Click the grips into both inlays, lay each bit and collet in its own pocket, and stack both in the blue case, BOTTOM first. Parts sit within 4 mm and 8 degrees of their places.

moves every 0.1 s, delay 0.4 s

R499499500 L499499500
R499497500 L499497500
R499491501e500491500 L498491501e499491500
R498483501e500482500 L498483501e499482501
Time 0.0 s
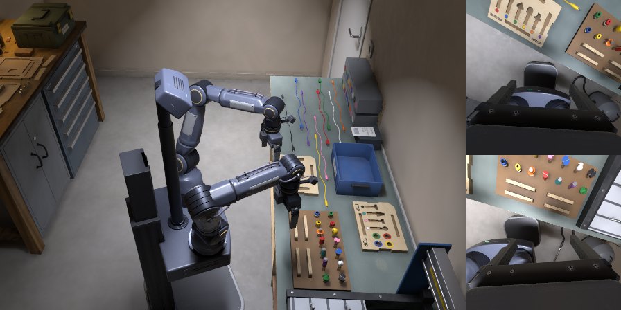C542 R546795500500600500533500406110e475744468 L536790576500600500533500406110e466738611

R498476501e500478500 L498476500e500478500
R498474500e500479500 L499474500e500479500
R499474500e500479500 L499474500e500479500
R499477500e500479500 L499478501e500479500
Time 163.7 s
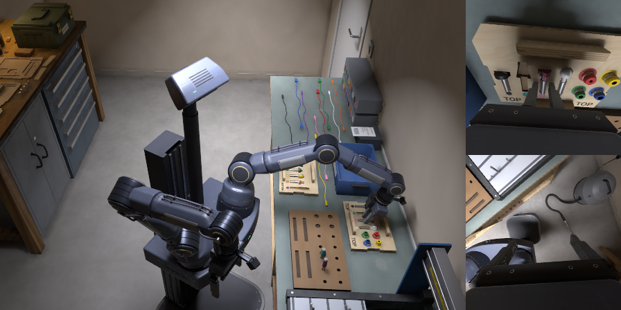C542 R495772419500600500448500415110e425721454 L638853543469595502493500400021e587765556

L499495501
L499491500500500500522
L498485499500499499500
L496481497500499497500
L491483494501499495500
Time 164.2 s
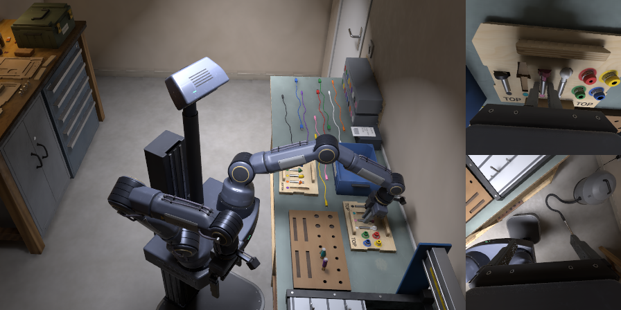C542 R495772419500600500448500415110e425721454 L638853543469595502493500400016e587765556

L487487489502498492500
L482490484502496488500
L476491479502495484500
L471491476502495481500
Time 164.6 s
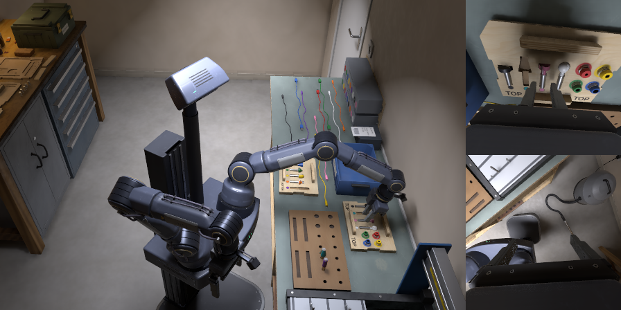C542 R495772419500600500448500415110e425721454 L638848542471596502494500400036e584760556

L468491473503495479500
L467491472503494479500
L468491473503494480500
L472492476502494482500
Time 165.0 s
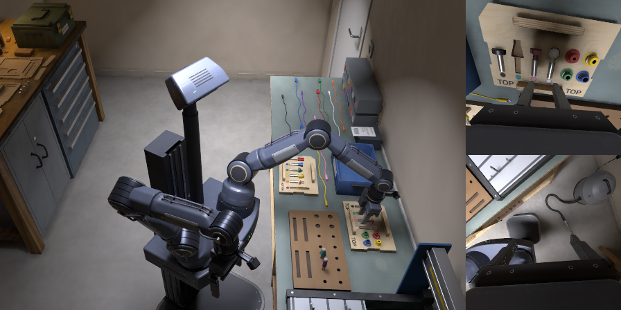C542 R495772419500600500448500415110e425721454 L630844535488599504500504400038e574744555

L473492477502495482500
L475493478503495483500
L475493478503495484500
L474493477502495483500
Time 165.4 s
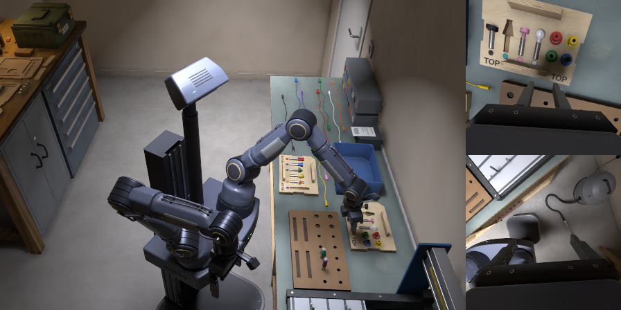C542 R495772419500600500448500415110e425721454 L617840523518598508509507401038e556729547

L473492476502495482500
L470491474502495481500
L470490474502494480500e426527456
L472493476502494480500e432532464
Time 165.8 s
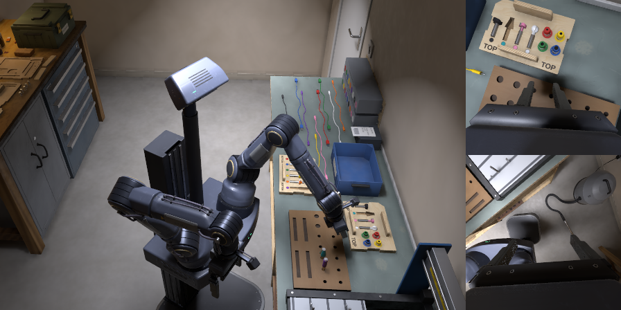C542 R495772419500600500448500415110e425721454 L606837513542590514519507402038e537724530

L476497479502495483500e444534473
L482505485502497488500
L489512492501498493500
L495514497
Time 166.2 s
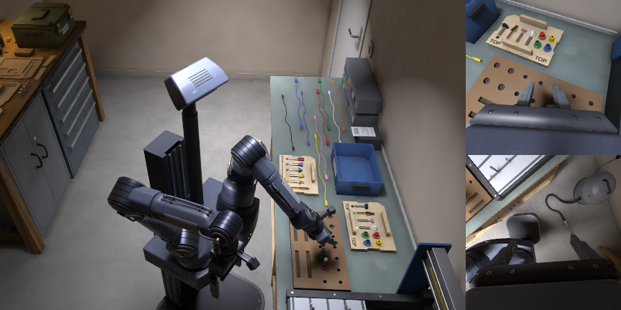C542 R494772419500600500448500415110e425721454 L593833502564574521528504404038e507732509

L499513500
L500510501
L499506501
L499502501
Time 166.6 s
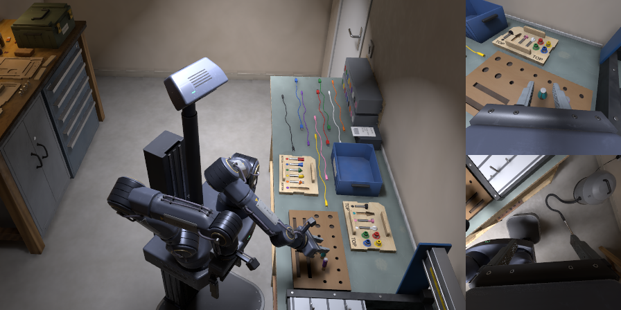C542 R494772419500600500448500415110e425721454 L585835495576559527534500406038e489745499

hold
hold
hold
hold
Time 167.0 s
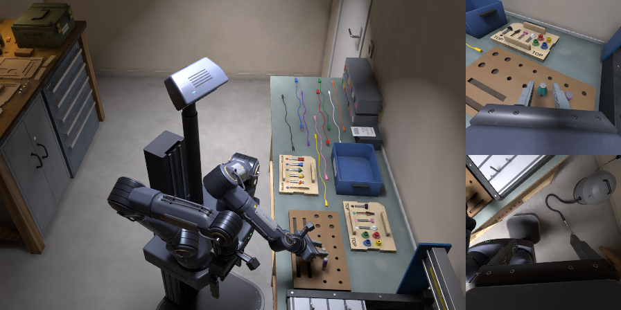C542 R495772419500600500448500415110e425721454 L585839494576559527534500406038e488749496

hold
hold
L501500502
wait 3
L500506502
L500513502500500499500
L500517502
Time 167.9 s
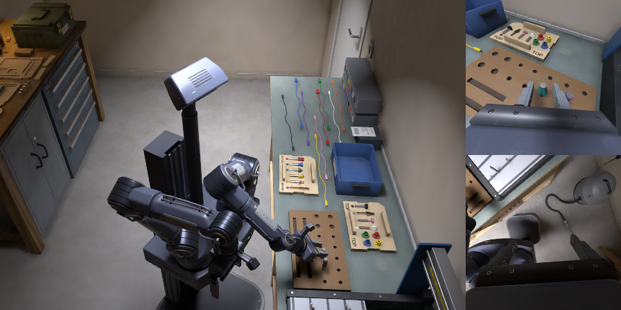C542 R495772419500600500448500415110e425721454 L585840495576559527534500406038e489749496

L500517501
L500512501
L499506502500500500483
hold
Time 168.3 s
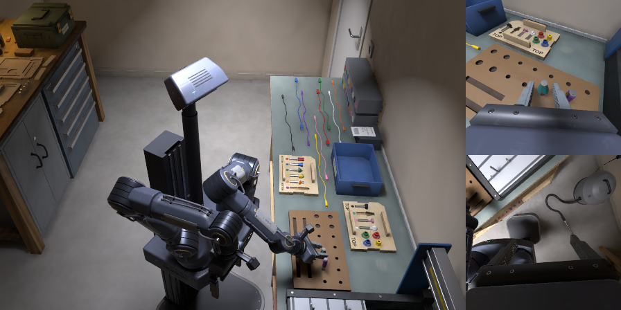C542 R495772419500600500448500415110e425721454 L585844495576559527534500406038e488752494

L500500501
L500500501
hold
hold
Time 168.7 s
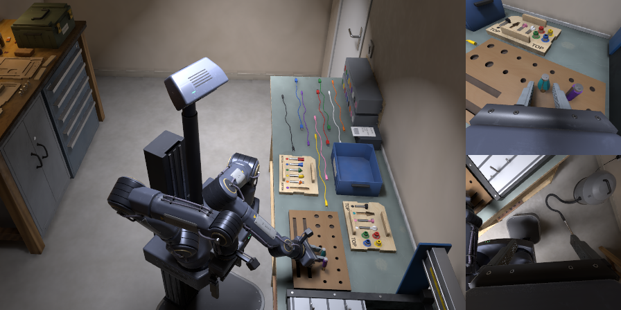C542 R495772419500600500448500415110e425721454 L585848495576558527534500406038e488758491

hold
L500500501500500500495
hold
hold
L500496501
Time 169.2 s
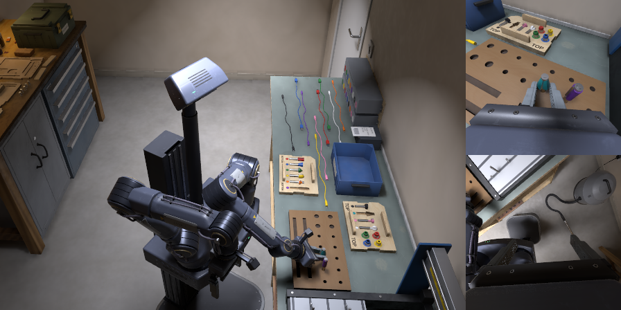C542 R494772419500600500448500415110e425721454 L585848495577558527534500406025e488758491

L500492501
L500485502
L500482502499500500500
L503485505499501502500
L507490509500502505500
L515493517499503509500
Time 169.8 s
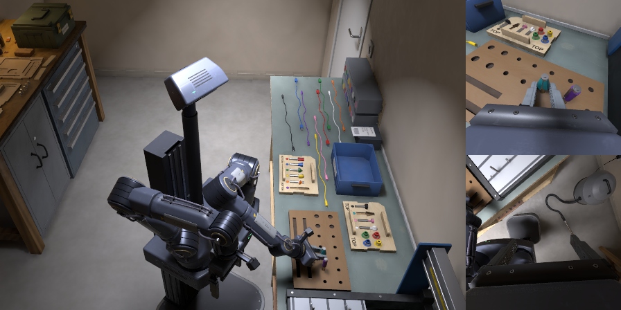C542 R495772419500600500448500415110e425721454 L586846495576559527534500406025e488756492

L522496524498504513500
L529497531497505518500
L533497535497506521500
L534496536497506522500
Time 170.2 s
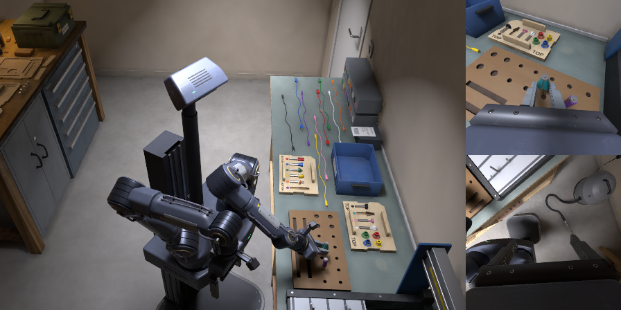C542 R494772419500600500448500415110e425721454 L588841497573563525531501405025e491749496

L531495533497506520500
L529494532497505518500
L527495530498505516500
L527496529498505516500
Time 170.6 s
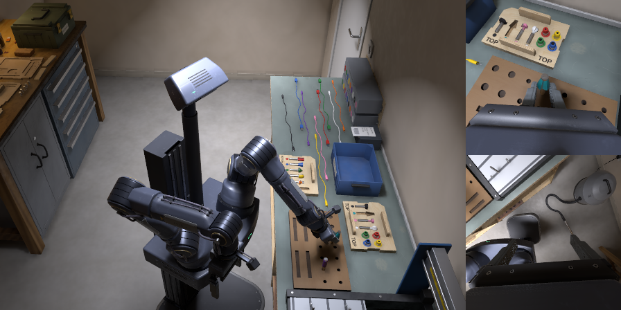C542 R495772419500600500448500415110e425721454 L601840511555582517523505403025e520731511

L527496529497505517500
L528496531497506518500
L529496532497506519500
L531497533497506520500
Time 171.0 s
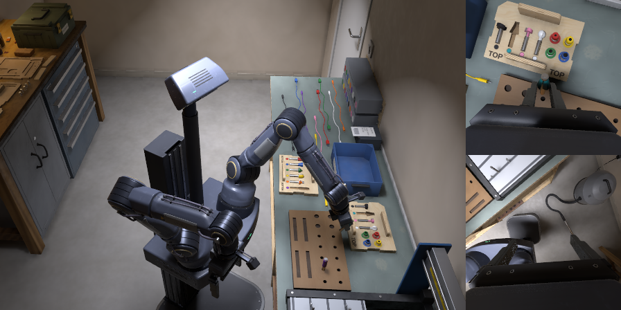C542 R495772419500600500448500415110e425721454 L614838524532594511514507401025e547724542

L533497535497506520500
L528499531498506517500
L523501526498505514500
L517506519499504511500
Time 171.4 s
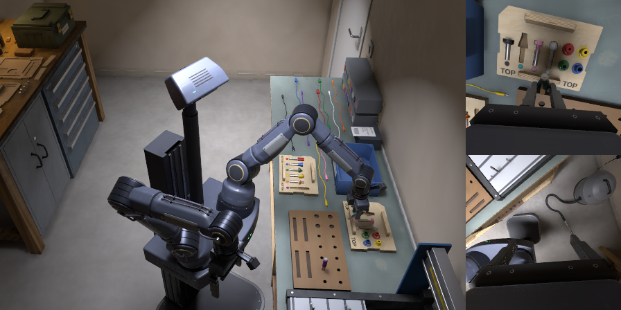C542 R495772419500600500448500415110e425721454 L626836537504600505504504400025e562731558

L512512514499502508500
L507514508500501505500
L504512505500501502500
L501508502
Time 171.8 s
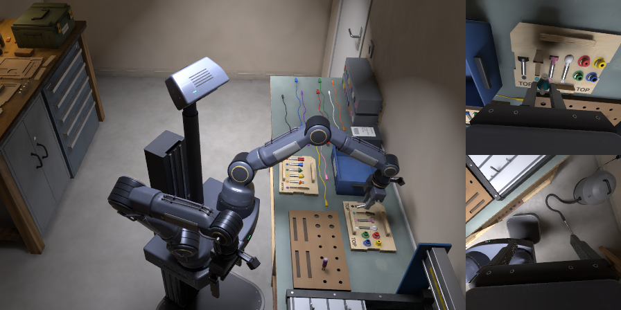C542 R495772419500600500448500415110e425721454 L638836550480598501495500400025e577747562

L500505501
hold
hold
hold
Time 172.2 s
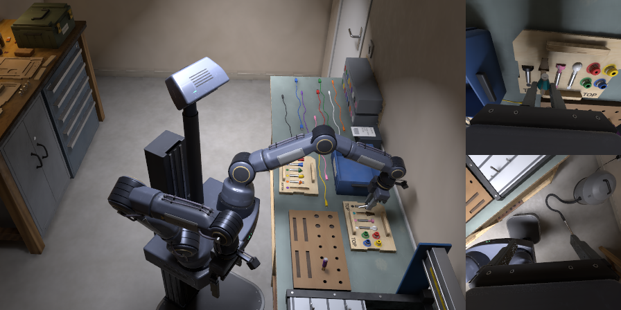C542 R495772419500600500448500415110e425721454 L641842553473596501493500400025e584758562

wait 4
L498499499
hold
hold
hold
L499503500
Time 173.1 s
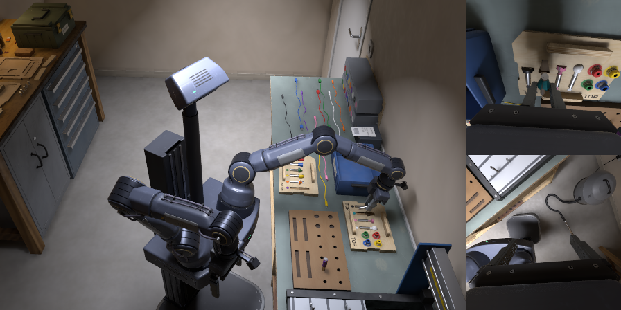C542 R495772419500600500448500415110e425721454 L641843553473596501493500400025e584759562

L499508500
L499512500501501501500
L499512500
L499510500
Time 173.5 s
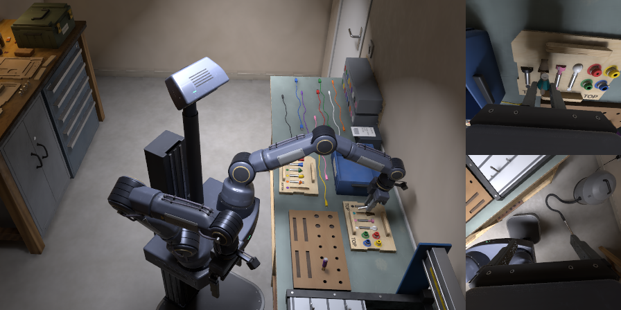C542 R495772419500600500448500415110e425721454 L641844553473596501493500400025e584759562

L499507501
L497504501
L495503500
L496503500
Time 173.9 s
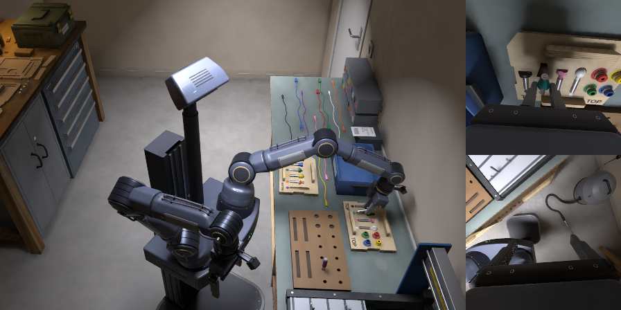C542 R495772419500600500448500415110e425721454 L641849552472596503492500400025e586762561

L498504500
L498505500
L498505500500500500510
L498503500500500500505
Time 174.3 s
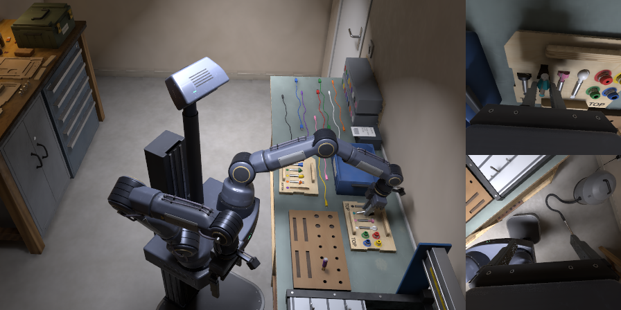C542 R495772419500600500448500415110e425721454 L640851553473596503492500400025e586762562

hold
hold
hold
L499499500
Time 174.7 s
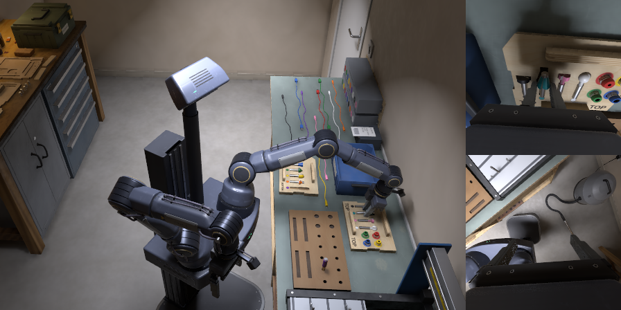C542 R495772419500600500448500415110e425721454 L641853552473596503492501400025e586763561

L498498500
L497493499
L495489497
L489490493
